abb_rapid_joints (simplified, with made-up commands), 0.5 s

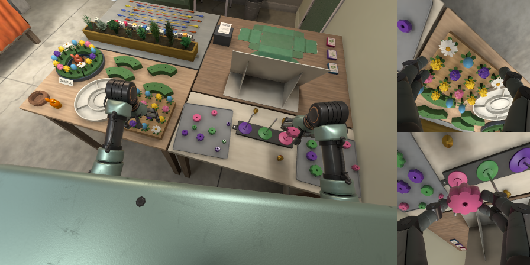R joints 0 23 113 15 -96 -57, 467 -358 191, 27 -13 -95, 44 90 0, 48, tips 0 -33 145, 12 34 147, -12 31 146. L joints 4 9 109 7 -107 -62, 450 290 171, 10 5 -99, -43 90 0, 112, tips 0 65 145, 12 -64 147, -12 -64 147. Torso joints 875. Base. Camera 114 7 815, 43 5 -90, 10 -99 0
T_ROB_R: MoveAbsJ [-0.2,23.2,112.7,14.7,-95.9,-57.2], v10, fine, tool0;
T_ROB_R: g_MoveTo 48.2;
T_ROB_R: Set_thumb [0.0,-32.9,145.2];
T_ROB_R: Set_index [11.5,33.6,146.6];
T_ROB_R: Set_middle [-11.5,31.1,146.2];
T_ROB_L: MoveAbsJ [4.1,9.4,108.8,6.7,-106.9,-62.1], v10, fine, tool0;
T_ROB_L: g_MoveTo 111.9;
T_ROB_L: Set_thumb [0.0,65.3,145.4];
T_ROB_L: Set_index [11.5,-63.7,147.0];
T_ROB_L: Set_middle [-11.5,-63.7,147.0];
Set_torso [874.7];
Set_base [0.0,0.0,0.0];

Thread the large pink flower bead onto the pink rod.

T_ROB_R: MoveAbsJ [7.2,29.3,102.4,21.4,-92.8,-60.1], v150, fine, tool0;
T_ROB_R: g_MoveTo 33.7;
T_ROB_R: Set_thumb [0.0,-21.6,142.7];
T_ROB_R: Set_index [11.5,23.8,144.8];
T_ROB_R: Set_middle [-11.5,23.7,144.7];
T_ROB_L: MoveAbsJ [4.0,9.5,109.0,6.8,-106.9,-62.1], v10, fine, tool0;
T_ROB_L: g_MoveTo 112.1;
T_ROB_L: Set_thumb [0.0,64.9,145.6];
T_ROB_L: Set_index [11.5,-64.5,147.2];
T_ROB_L: Set_middle [-11.5,-64.5,147.2];
